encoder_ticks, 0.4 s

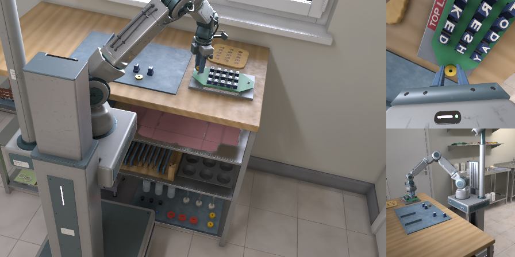R joints 61 40 37 97 -29 53 -136, 500 -303 63, 0 0 -100, -84 -55 0, 27. Torso joints 499. Base. Camera -948 -418 971, 76 5 -65, 17 -98 11
2737,2504,2468,3148,1722,2654,505,27,499,0,0,2048

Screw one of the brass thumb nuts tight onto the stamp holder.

2732,2514,2462,3151,1715,2641,511,0,499,0,0,2048
